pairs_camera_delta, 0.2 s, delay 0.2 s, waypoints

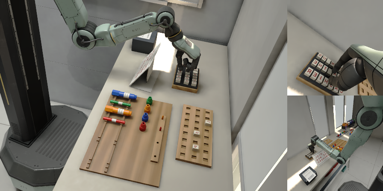R 186 -122 1265, -11 74 67, 97 24 -10, 3, tips 20 40 149, 21 71 150, 8 53 90, -13 48 79. Base. Camera 805, 11 -74 -67

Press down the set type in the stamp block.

position x=-6 y=+14 z=-10 rotation rx=-1.4 ry=+3.5 rz=-4.0 grip=-1 thumb thumb_x=+0 thumb_y=+0 thumb_z=+0 index index_x=+0 index_y=+0 index_z=+0 middle middle_x=+0 middle_y=+0 middle_z=+0 | base forward=+0 left=+0 turn_left=+0.1
